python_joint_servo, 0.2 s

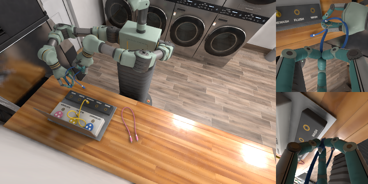R joints 95 73 -90 99 -100 90 -1, 484 -376 88, 17 36 -92, -98 3 -17, 10, tips 0 -12 146, 12 7 145, -11 7 146. L joints 113 -12 -85 81 -104 80 5, 413 -278 226, 17 -44 -88, 30 -83 48, 4, tips 0 8 133, 9 -6 134, -9 -5 134. Torso joints 477. Base. Camera 832 208 866, -52 -11 -85, -32 94 8
right.servo_j([1.661, 1.267, -1.579, 1.735, -1.740, 1.569, -0.021])
right.gripper.move(0.010)
right.move_thumb(0.000, -0.012, 0.146)
right.move_index(0.012, 0.007, 0.145)
right.move_middle(-0.011, 0.007, 0.146)
left.servo_j([1.964, -0.215, -1.490, 1.421, -1.823, 1.392, 0.084])
left.gripper.move(0.004)
left.move_thumb(0.000, 0.008, 0.133)
left.move_index(0.009, -0.006, 0.134)
left.move_middle(-0.009, -0.005, 0.134)
torso.move(0.477)
base.move(0.000, 0.000, 0.000)

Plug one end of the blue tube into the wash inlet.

right.servo_j([1.709, 1.080, -1.633, 1.585, -1.832, 1.683, -0.131])
right.gripper.move(0.008)
right.move_thumb(0.000, 0.008, 0.134)
right.move_index(-0.011, -0.006, 0.129)
right.move_middle(0.012, -0.009, 0.128)
left.servo_j([1.892, -0.213, -1.463, 1.243, -1.678, 1.418, -0.437])
left.gripper.move(0.000)
left.move_thumb(0.000, -0.001, 0.126)
left.move_index(-0.004, 0.002, 0.123)
left.move_middle(0.004, 0.002, 0.123)
